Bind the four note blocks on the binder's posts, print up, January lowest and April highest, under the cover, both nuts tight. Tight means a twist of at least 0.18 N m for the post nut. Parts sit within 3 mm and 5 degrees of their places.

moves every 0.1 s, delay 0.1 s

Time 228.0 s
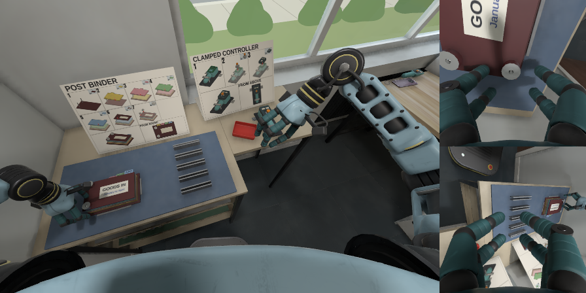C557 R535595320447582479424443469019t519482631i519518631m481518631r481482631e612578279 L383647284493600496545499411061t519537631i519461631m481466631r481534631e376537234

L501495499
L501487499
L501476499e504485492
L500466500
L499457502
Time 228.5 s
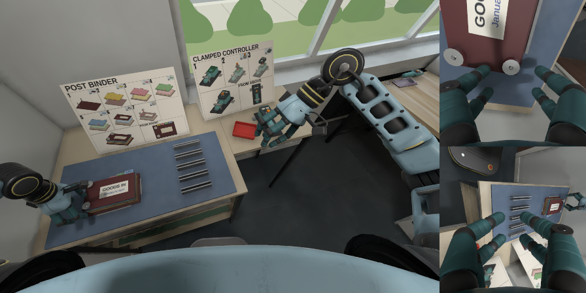C557 R535595320447582479424443469019t519482631i519518631m481518631r481482631e612578279 L383642284493600496545500411060t518537631i519462631m481462631r481538631e376534233

L499450505
L498446508
L498446510
L498452509
L499461507
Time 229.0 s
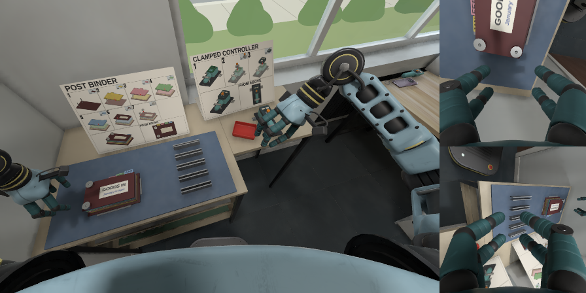C557 R535595320447582479424443469019t519482631i519518631m481518631r481482631e611578279 L382621287493600496545500411060t518538631i519462631m481462631r481538631e381522226

L499473505
hold
L500493501
hold
hold
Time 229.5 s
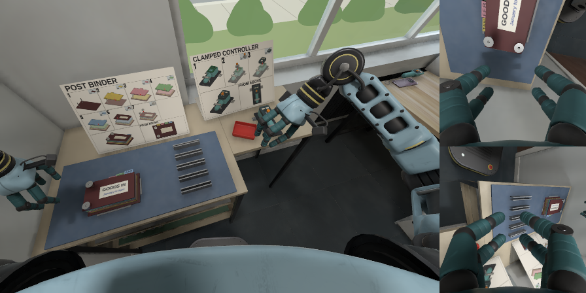C557 R535595320447582479424443469019t519482631i519518631m481518631r481482631e612578279 L382614288493600496545499411060t518538631i519462631m481462631r481538631e382520225

hold
hold
hold
hold
hold
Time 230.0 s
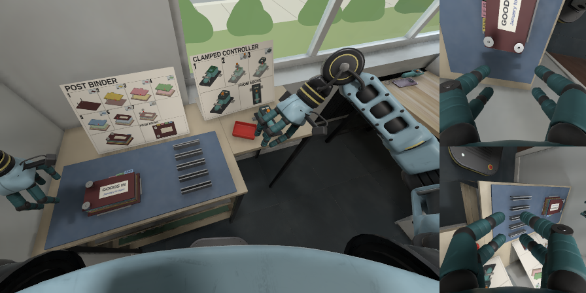C557 R535595320447582479424443469019t519482631i519518631m481518631r481482631e612578279 L381614288493600496545499411060t518538631i519462631m481462631r481538631e382520225

hold
hold
